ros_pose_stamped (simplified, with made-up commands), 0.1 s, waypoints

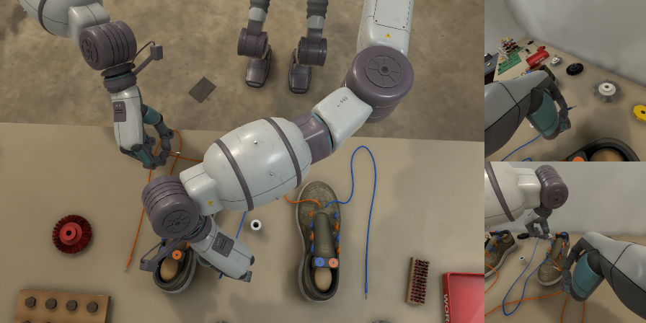R 739 -213 120, 18 51 -84, 98 -12 14, 0, tips 25 47 133, 28 66 136, 9 55 79. L 959 -49 81, 17 -6 -98, -19 -98 3, 0, tips 24 -48 133, 28 -66 136, 8 -56 79. Base. Camera 980 5 1023, -27 -6 -96, -16 99 -1
right_pose: {position: {x: 0.7390, y: -0.2130, z: 0.1203}, orientation: {x: -0.706, y: -0.650, z: -0.249, w: 0.133}}
right_gripper: {position: 0.0000}
right_thumb: {thumb_x: 0.0246, thumb_y: 0.0473, thumb_z: 0.1331}
right_index: {index_x: 0.0284, index_y: 0.0660, index_z: 0.1355}
right_middle: {middle_x: 0.0086, middle_y: 0.0554, middle_z: 0.0790}
left_pose: {position: {x: 0.9593, y: -0.0494, z: 0.0813}, orientation: {x: 0.991, y: -0.096, z: 0.090, w: 0.022}}
left_gripper: {position: 0.0000}
left_thumb: {thumb_x: 0.0240, thumb_y: -0.0478, thumb_z: 0.1331}
left_index: {index_x: 0.0275, index_y: -0.0665, index_z: 0.1357}
left_middle: {middle_x: 0.0085, middle_y: -0.0555, middle_z: 0.0787}
base: {forward: 0.0000, left: 0.0000, turn_left: 0.000}

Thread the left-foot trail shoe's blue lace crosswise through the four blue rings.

right_pose: {position: {x: 0.7382, y: -0.2128, z: 0.1207}, orientation: {x: -0.709, y: -0.647, z: -0.249, w: 0.130}}
right_thumb: {thumb_x: 0.0260, thumb_y: 0.0561, thumb_z: 0.1289}
right_index: {index_x: 0.0297, index_y: 0.0570, index_z: 0.1302}
right_middle: {middle_x: 0.0086, middle_y: 0.0554, middle_z: 0.0795}
left_pose: {position: {x: 0.9431, y: -0.0468, z: 0.1091}, orientation: {x: 0.987, y: -0.128, z: 0.092, w: 0.023}}
left_thumb: {thumb_x: 0.0251, thumb_y: -0.0533, thumb_z: 0.1306}
left_index: {index_x: 0.0282, index_y: -0.0618, index_z: 0.1329}
left_middle: {middle_x: 0.0085, middle_y: -0.0556, middle_z: 0.0786}
base: {forward: -0.0004, left: 0.0001, turn_left: 0.000}
